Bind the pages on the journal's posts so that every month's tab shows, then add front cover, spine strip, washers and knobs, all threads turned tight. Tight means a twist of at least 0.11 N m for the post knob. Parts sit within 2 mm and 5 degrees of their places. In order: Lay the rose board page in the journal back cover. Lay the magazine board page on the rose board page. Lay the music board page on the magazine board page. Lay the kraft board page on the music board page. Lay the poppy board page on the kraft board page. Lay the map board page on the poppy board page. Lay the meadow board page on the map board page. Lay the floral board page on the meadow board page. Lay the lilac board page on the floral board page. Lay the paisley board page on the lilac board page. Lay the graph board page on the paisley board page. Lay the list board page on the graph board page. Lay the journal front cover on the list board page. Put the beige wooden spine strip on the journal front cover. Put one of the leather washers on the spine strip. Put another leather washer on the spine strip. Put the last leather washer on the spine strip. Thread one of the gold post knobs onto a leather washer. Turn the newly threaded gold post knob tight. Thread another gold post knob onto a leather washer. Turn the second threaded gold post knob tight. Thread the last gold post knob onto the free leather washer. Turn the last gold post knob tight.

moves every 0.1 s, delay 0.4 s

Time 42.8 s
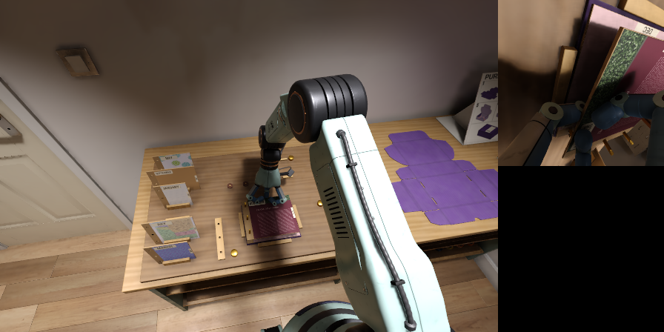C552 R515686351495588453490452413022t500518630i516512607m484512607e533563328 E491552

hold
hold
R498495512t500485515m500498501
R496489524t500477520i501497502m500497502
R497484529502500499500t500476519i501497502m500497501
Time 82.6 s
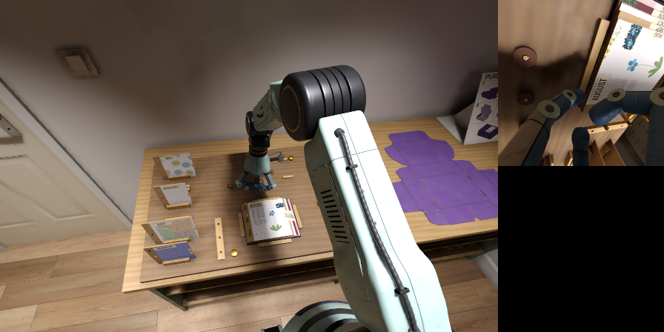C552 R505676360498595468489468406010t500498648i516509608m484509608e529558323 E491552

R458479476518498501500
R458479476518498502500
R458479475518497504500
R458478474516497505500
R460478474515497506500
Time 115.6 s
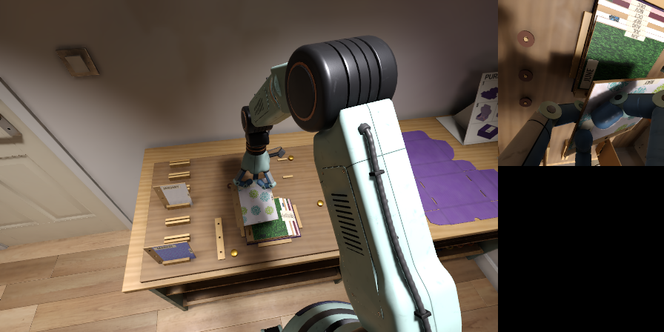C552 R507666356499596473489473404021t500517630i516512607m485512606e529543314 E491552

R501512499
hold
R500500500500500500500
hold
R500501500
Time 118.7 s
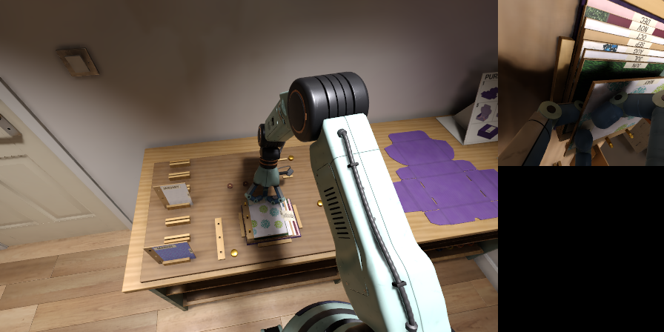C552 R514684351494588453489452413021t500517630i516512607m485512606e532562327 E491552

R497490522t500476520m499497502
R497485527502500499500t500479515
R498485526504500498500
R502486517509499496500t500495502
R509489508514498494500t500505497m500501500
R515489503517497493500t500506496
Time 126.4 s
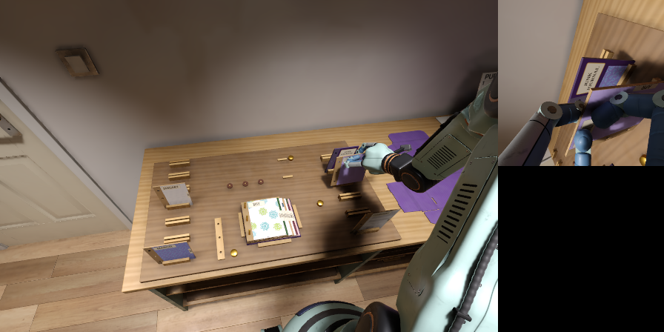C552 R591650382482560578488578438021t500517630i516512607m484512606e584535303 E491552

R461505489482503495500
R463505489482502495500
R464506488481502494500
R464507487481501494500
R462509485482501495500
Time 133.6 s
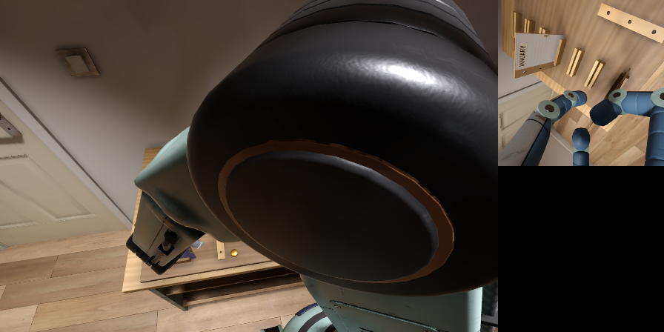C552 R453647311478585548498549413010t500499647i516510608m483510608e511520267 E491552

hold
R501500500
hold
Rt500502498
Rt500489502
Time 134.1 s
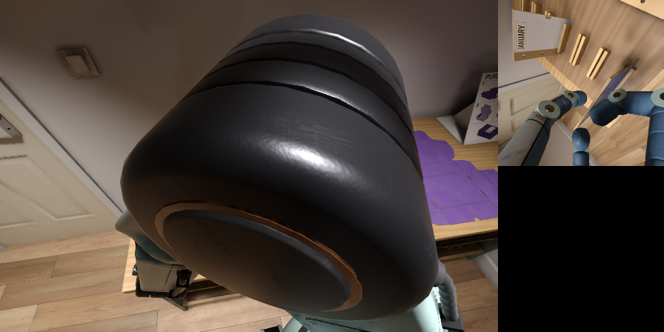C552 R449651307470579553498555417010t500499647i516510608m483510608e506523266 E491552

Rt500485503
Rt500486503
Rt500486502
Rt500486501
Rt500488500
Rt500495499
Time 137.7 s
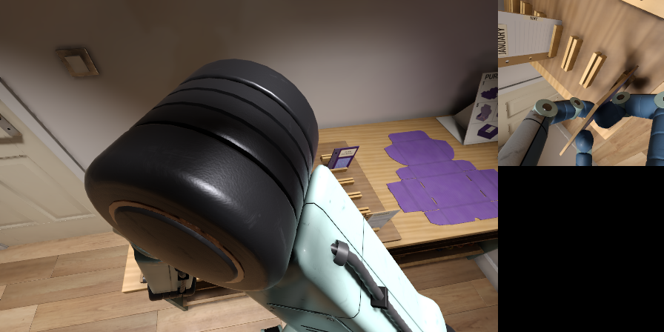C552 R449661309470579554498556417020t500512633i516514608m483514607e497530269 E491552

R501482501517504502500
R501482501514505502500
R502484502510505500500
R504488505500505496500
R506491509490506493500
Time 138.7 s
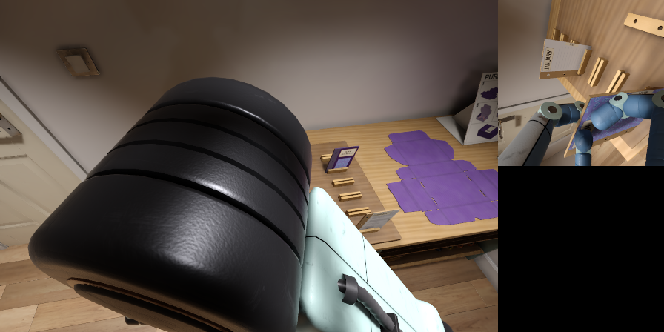C552 R452649313482566573490573432021t500517630i515512606m484512606e496529263 E491552

R525506522483504494500
R530510523483503495500
R531512523483503496500
R533513523483503496500
R534514522483503496500
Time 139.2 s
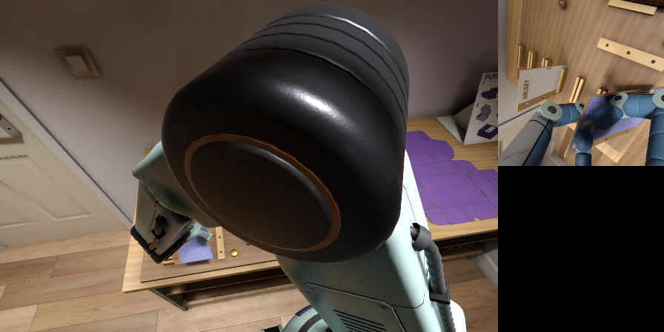C552 R462651322496587550492549413021t500517630i515512606m484512606e508524272 E491552

R537515522482502497500
R538515523482502498500
R538514522482502499500
R536514520482501500500
R535514519481501502500
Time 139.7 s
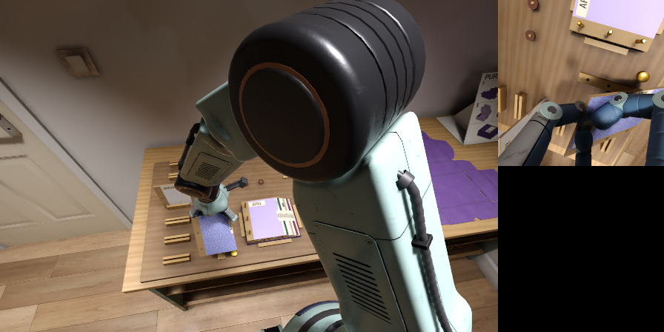C552 R480658334505598520489521403021t500517630i515512606m484512606e515526285 E491552

R534513518482501503500
R533514517482501504500
R530514515482500504500
R526515512482500505500
R521517510484500506500
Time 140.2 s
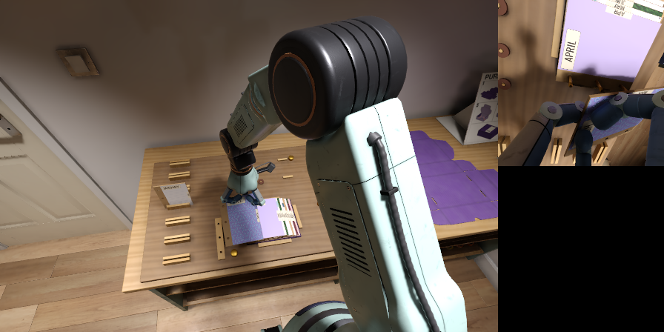C552 R500666344504599486487486402021t500517630i515512606m484512606e523535303 E491552

R513518506489500504500
R505517502494500502500
R501511500
hold
R500500500
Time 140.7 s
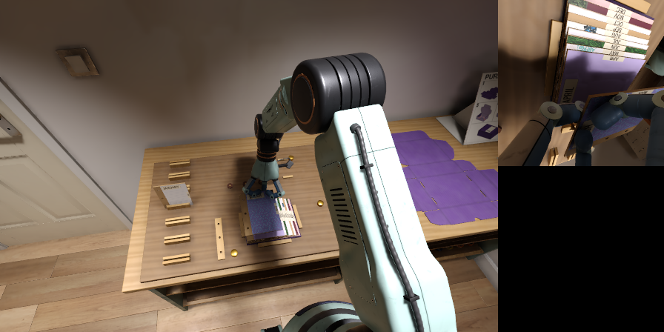C552 R513674350495590456489456411021t500517630i515512606m484512606e532552321 E491552

hold
hold
R500502501
R500505501501500500500
R500506501
R500505500
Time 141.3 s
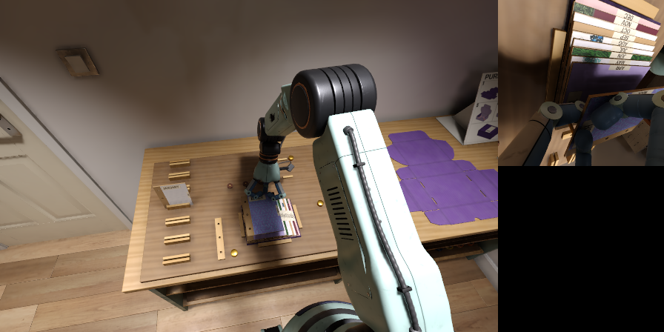C552 R514678351494588453490453413021t500517630i515512606m484512606e533557325 E491552

R501504500
R501504500
hold
R499501501
R499501500
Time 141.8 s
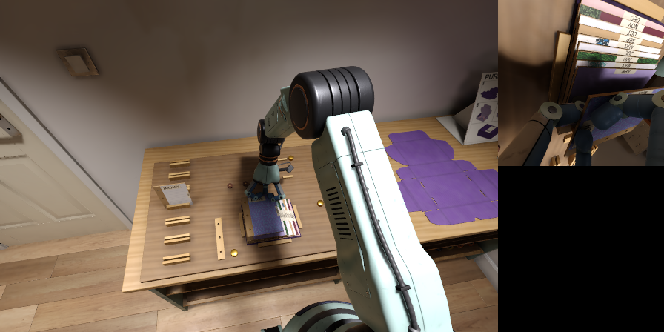C552 R514680351494588454490453412021t500517630i515512606m484512606e533559325 E491552

R499501499
R500501499
R501501499
hold
R501500501
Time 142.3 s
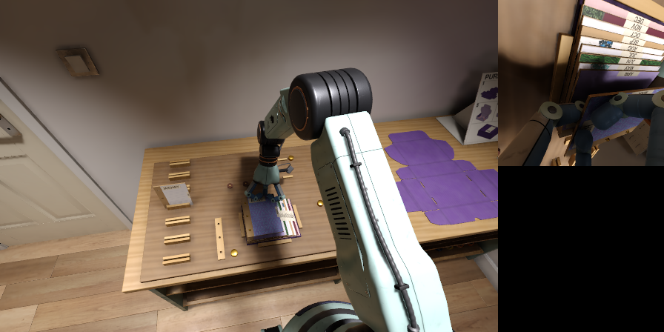C552 R514681351494588454490453412021t500517630i515512606m484512606e532560326 E491552

R500501501
hold
R499502500
R500503500
R500502500500500498500
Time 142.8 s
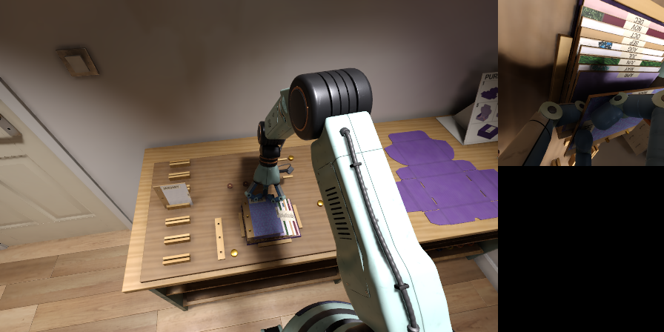C552 R514681351494588454490453412021t500517630i515512606m484512606e533560326 E491552

R500501500501500495500
R500500500501500496500
hold
hold
R499495512t500505496i501498502
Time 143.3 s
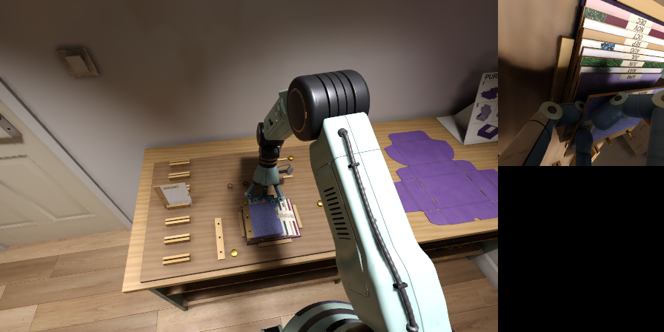C552 R514682351496589454489454412021t500517630i515512606m484512606e532561326 E491552

R497489524t500479519
R497484530503500499500t500476520i501497502m500497502
R500483524505499498500t500480515m500499501
R508487510510498496500t500496503
R518491499515497494500t500504498
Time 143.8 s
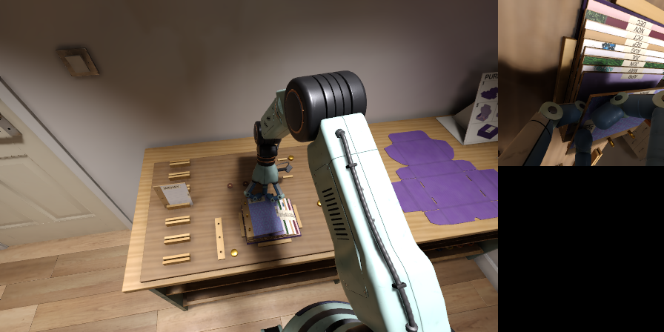C552 R514681354499589454487455412021t500517632i516512607m484511607e531561326 E491552

R527492494518496494500
R532491492518496494500t500503498
R537490492517496494500t500501499
R540489491517496494500
R545487490518496496500
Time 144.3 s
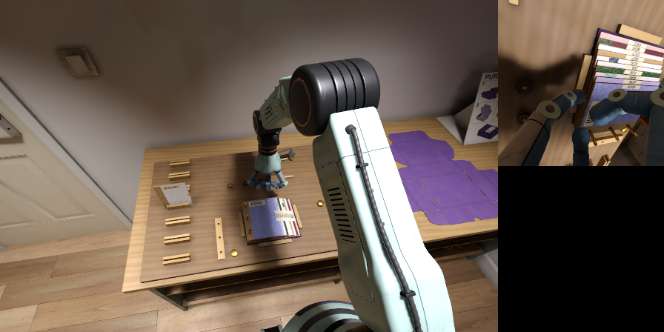C552 R519674361506596471488472405010t500498648i516509609m484509609e532554323 E491552

R548485490519495498500
R550483490518495501500
R548483490516495504500
R542485490514496506500
R532488491511498506500
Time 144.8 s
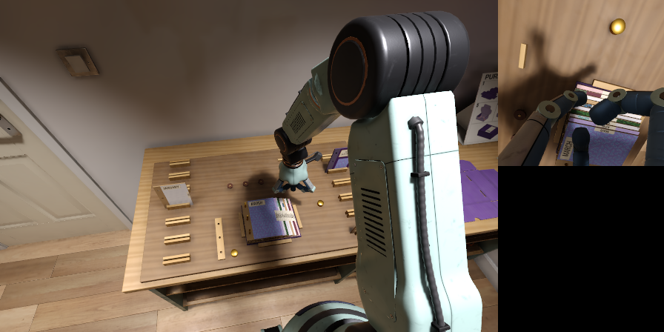C552 R541669358515599505494506400009t500500647i516509609m484509609e540536310 E491552

R530488491511499507500
R536486489514499507500
R543482486516499507500
R548480482514498506500
R546481479511496506500
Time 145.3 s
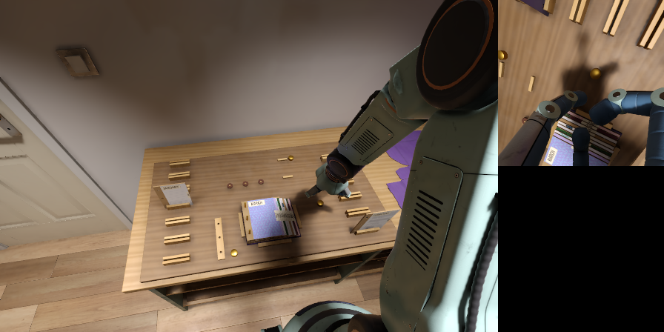C552 R563661353505595532498532405009t500500647i516509609m484509609e555524297 E491552

R545482475508494507500
R544485472505494508500
R541489472502493510500
R535496474500493511500
R523507482499494508500
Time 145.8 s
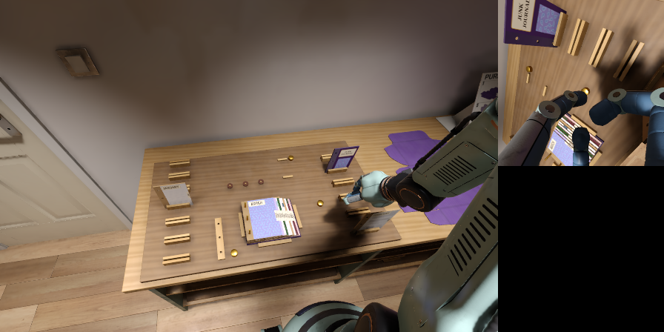C552 R587651345491584554497554416009t500500647i516509609m484509609e570519285 E491552

R509514492499496505500
R501510499
R500504500
hold
R500500500
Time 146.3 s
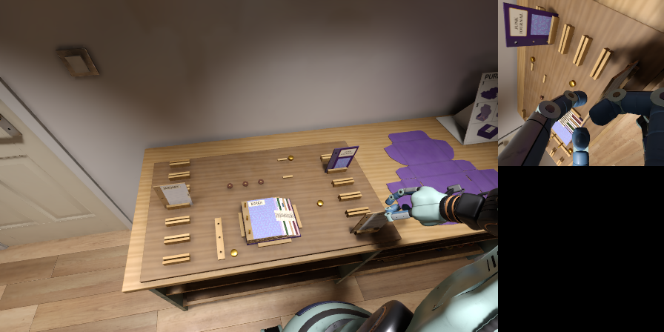C552 R604649332472579554498556417009t500500647i516509609m484509609e587521278 E491552

Rt500500498
Rt500489502
Rt500485503
Rt500486503
Rt500486502
Rt500486501
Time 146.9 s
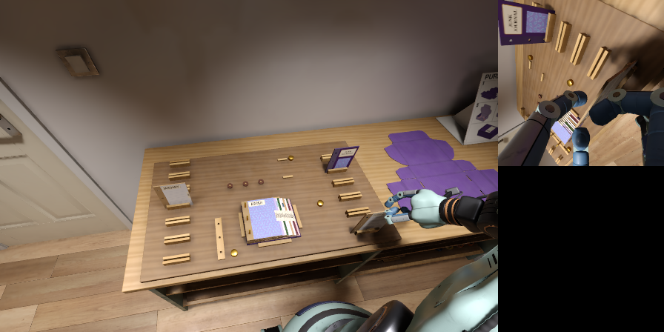C552 R604651332470579553498555417009t500500646i516509609m484509609e590523279 E491552

Rt500489500
Rt500495499
Rt500500498
Rt500503498
Rt500504497
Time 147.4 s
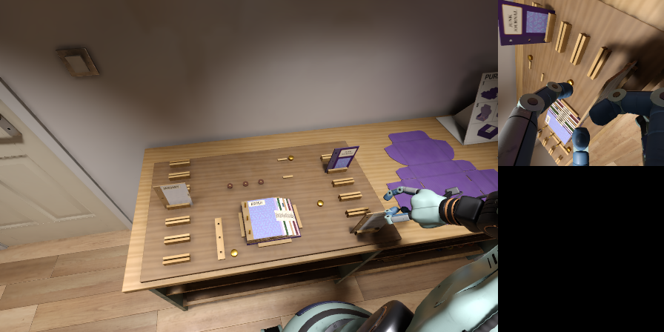C552 R604651332470579553498555417024t500478650i516509609m484509609e590523279 E491552

Rt500504497
Rt500504497
R500502500t500504497
R501510501t500505497
R502518501t500504496
R502520501t500503497
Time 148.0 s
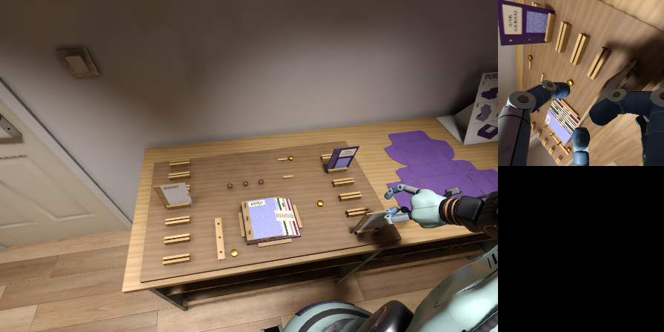C552 R604651332470579553498555417024t500477646i516509609m484509609e590523279 E491552

R501517502
R500513503
R499510503
R500505502t500500501
R500502501t500499501
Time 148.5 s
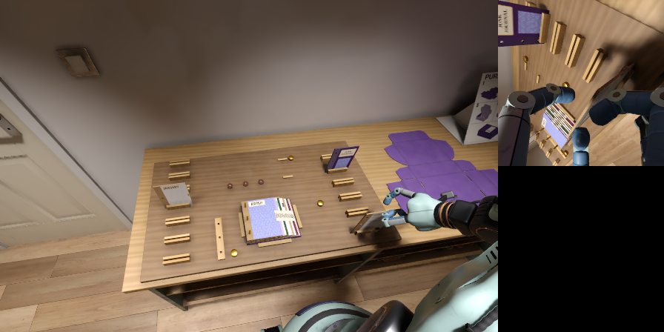C552 R604657332470579553498555417020t500484641i516509609m484509609e595527283 E491552

hold
hold
Rt500513500
Rt500521493
Rt500525486
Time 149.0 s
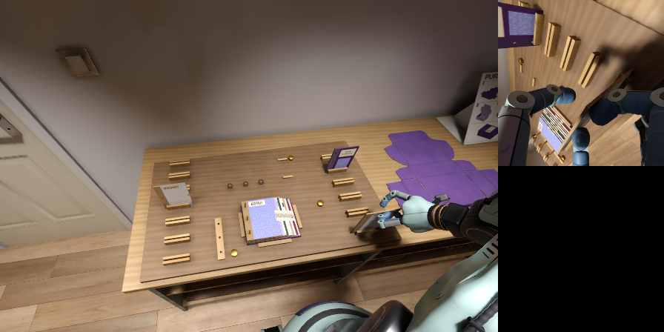C552 R604661334470579553498555417020t500484641i516509609m484509609e597530286 E491552

Rt500524483
Rt500518484
Rt500521480
Rt500520480
Rt500520480i500498500
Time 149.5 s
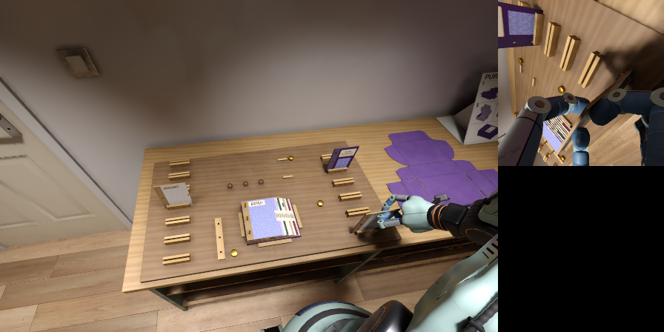C552 R604661334470579553498555417013t500506633i516510608m484510608e597530286 E491552

Rt500520479
Rt500520479
Rm500496500
hold
R500500499500500500500
R500496500506501501500
R500490501513503502500
R501485500516505503500
R501482500517505503500
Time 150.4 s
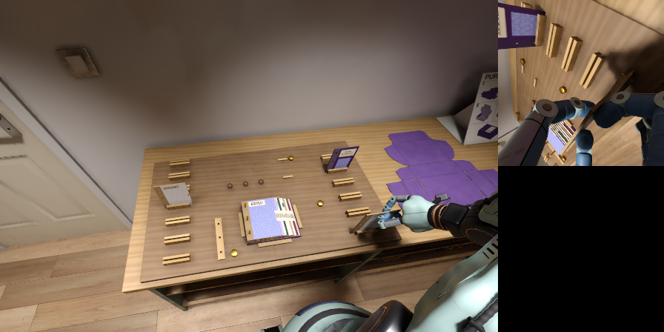C552 R604661334470579554498556417020t500511633i516513608m483513608e598530285 E491552

R500482502514505502500
R498484505509505500500
R490489513499505496500
R481494521490506493500
R473498527485506491500
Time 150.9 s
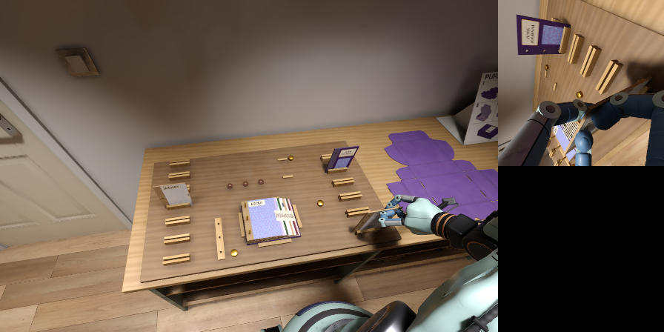C552 R605655335471563572491573433021t500516631i515512606m484512606e602531283 E491552

R466502529484506491500
R460506525484506491500
R456508518484506491500
R454508510484505492500
R454508505483504494500
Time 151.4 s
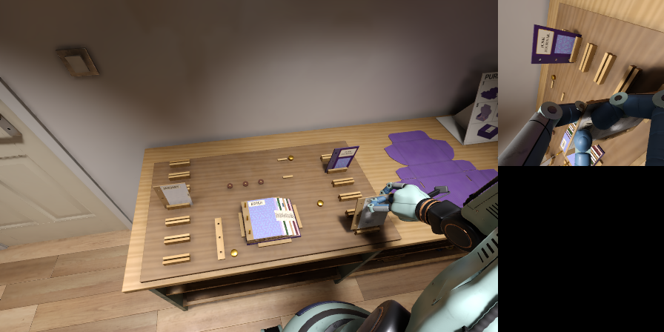C552 R598650344484568571490571430021t500517630i515512606m484511606e587524285 E491552

R457507501482502495500
R459506499482500495500
R460506498482500495500
R460508498482501494500
R457510499482502496500
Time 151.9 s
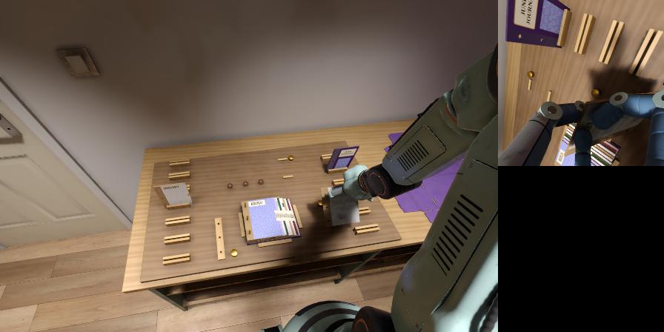C552 R574654352502588548491548413021t500517630i515512606m484511606e563520289 E491552

R454511500481502498500
R455512501481503501500
R456513502482503504500
R458513503482503505500
R460513504482503506500
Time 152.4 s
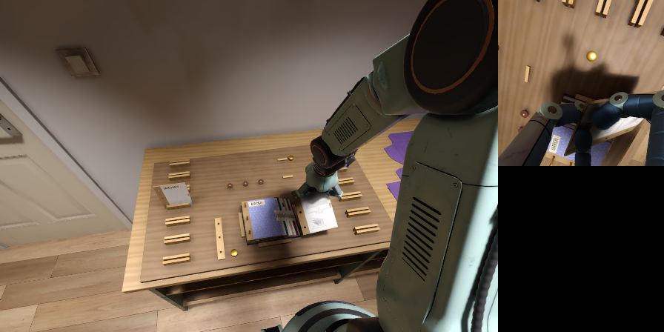C552 R552658351511598517492518402021t500517630i515512606m484511606e548523295 E491552

R464515504482502507500
R468516503482502508500
R473518503483503507500
R479520504484503507500
R488521503488502505500
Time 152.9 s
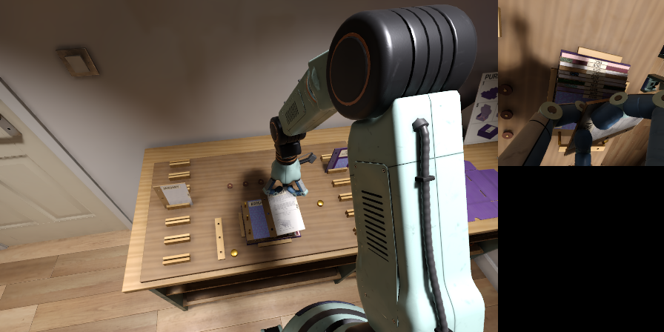C552 R528665350506598483488484402021t500517630i515512606m484511606e538535309 E491552

R496520501494501503500
R500513500
hold
R500500500
hold
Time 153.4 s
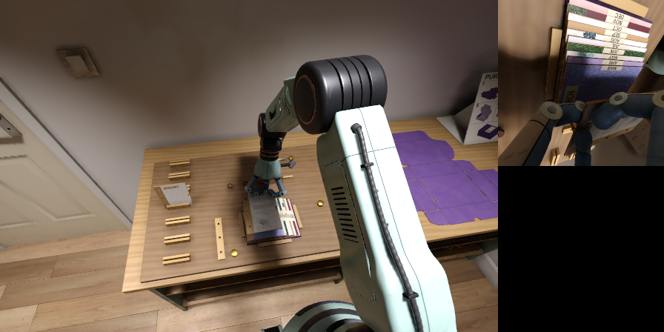C552 R514674351494589455488454412021t500517630i515512606m484511606e533554323 E491552

hold
R500502500
R501504500501499501500
R501506500
R500505500
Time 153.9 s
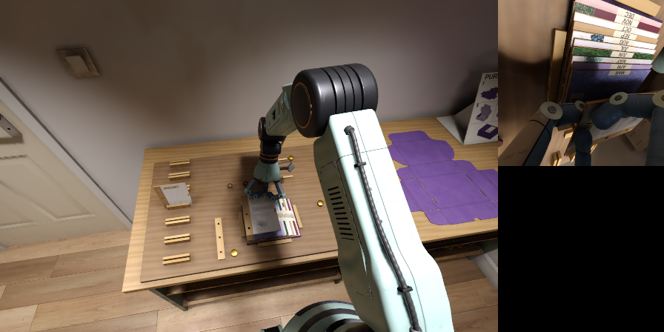C552 R514677351493588453488453413021t500517630i515512606m484511606e533557325 E491552

R500504500
R501503500
R501503500
R499502501
R498501500
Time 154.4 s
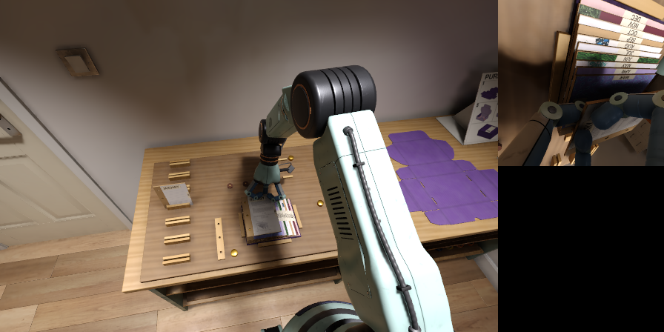C552 R514680351493589454489454412021t500517630i515512606m484511606e533558325 E491552

hold
R500501499
R501501499
hold
R501501500
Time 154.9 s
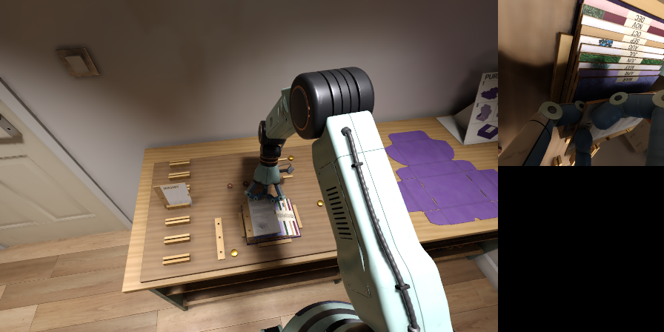C552 R514681351493589454489454412021t500517630i515512606m485511606e533559326 E491552

R500501501
R500501501
R500501500500500498500
R500500500501500495500
R500500500501500494500
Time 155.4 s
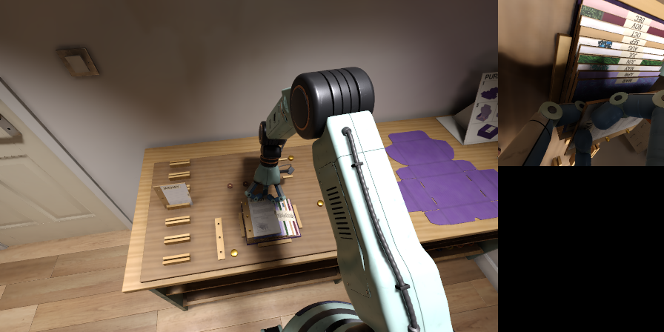C552 R514681351493589454489454412021t500517630i515512606m484511606e533559326 E491552

R501500500501500494500
hold
hold
hold
R498495512t500487515
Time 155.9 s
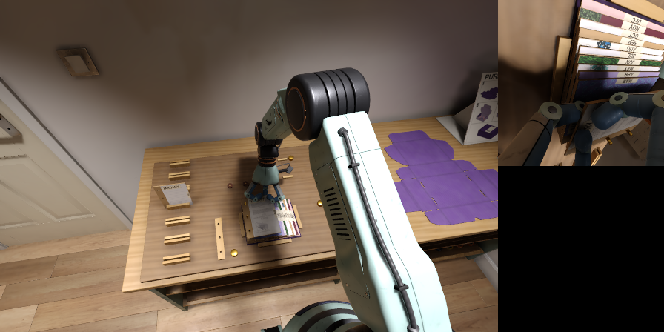C552 R514682351499589455486455412021t500517630i515512606m484511606e531559325 E491552

R496489524t500477520
R494483530502500499500t500476519i501497502m499498502
R491481525505500499500t500487508i500499501m500500501
R483482513512499499500t500499501
R475483503517498499500t500504497
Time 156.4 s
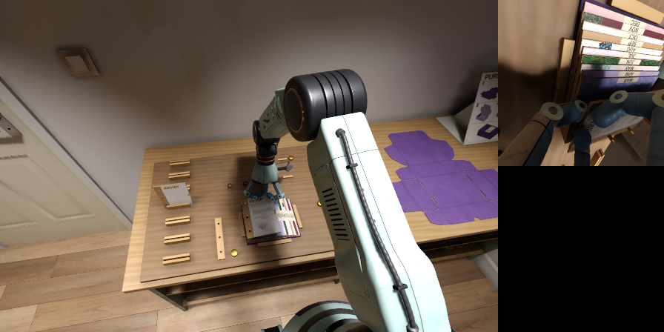C552 R514680354500590456485456411018t500513637i516511608m483510607e531560326 E491552

R467482496519498499500t500504497
R462482494519498499500t500503498
R460481493520498499500
R459481492520498500500
R459481491519498502500
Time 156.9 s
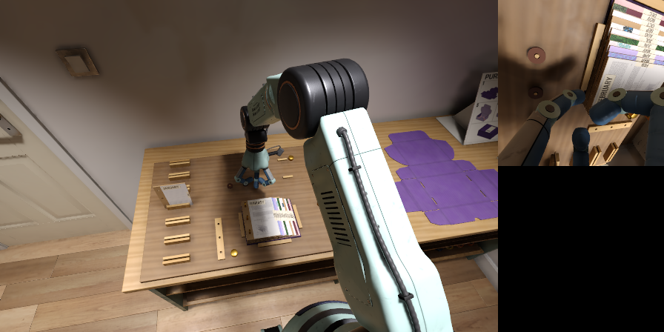C552 R505671363503596473486474404011t500498648i517509609m483510608e527554321 E491552

R459481491519497503500
R459480491519497504500
R459480491518497504500
R458479491517496505500
R458480492517495507500
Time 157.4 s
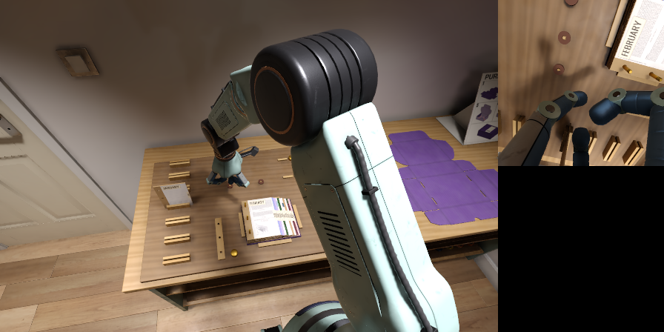C552 R483661359502599510490510401009t500500647i517509609m483510608e518538304 E491552

R458483493517494508500
R458486494515493509500
R461492496512492510500
R467499498509492510500
R480508500505494508500
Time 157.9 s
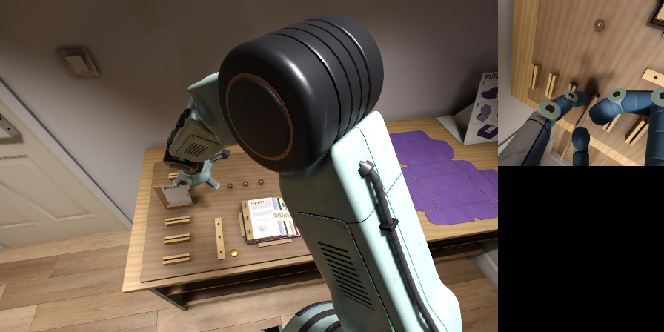C552 R460649356491590542494542409009t500500647i517509609m483510608e512531290 E491552

R491514501502496505500
R498511501500498502500
hold
hold
hold
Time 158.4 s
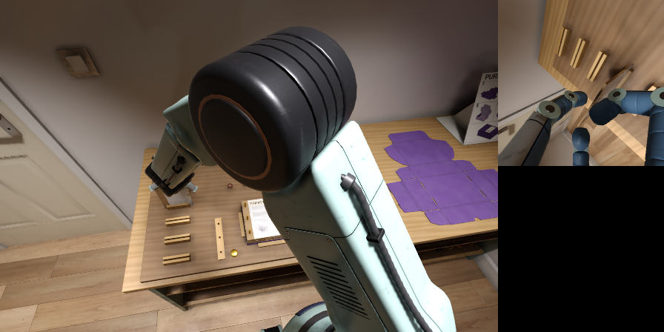C552 R443648354472579554497556417009t500500647i517509609m483510608e507532287 E491552

Rt500502498
Rt500489502
Rt500485503
Rt500486503
Rt500486502
Rt500486501
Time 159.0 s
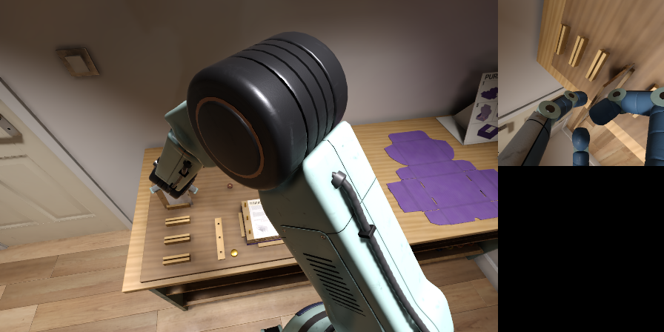C552 R443650354470579553498555417010t500501646i517509609m483510608e506533288 E491552

Rt500488500
Rt500494499
Rt500500498
Rt500503498
Rt500504497
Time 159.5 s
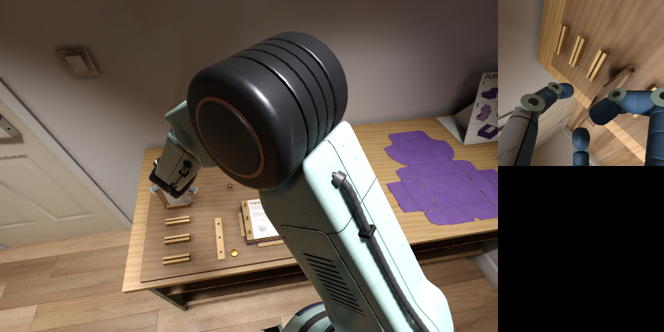C552 R443650354470579554498555417024t500479650i517509609m483510608e506533288 E491552

Rt500504497
R499502500t500504497
R499513500t500504497
R499525501t500504497
R499526503t500504496
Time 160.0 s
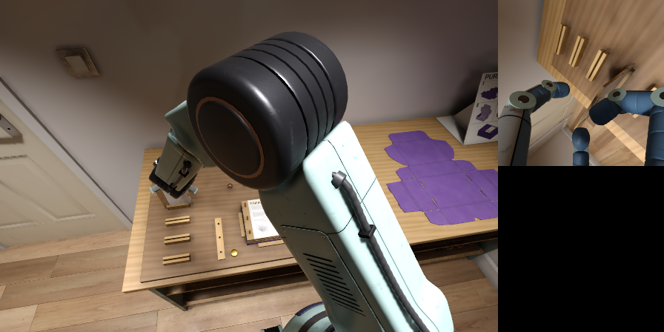C552 R443650354470579554498555417025t500477646i517509609m483510608e506533288 E491552

R499519505t500503497
R500509503
hold
hold
Rt500500501
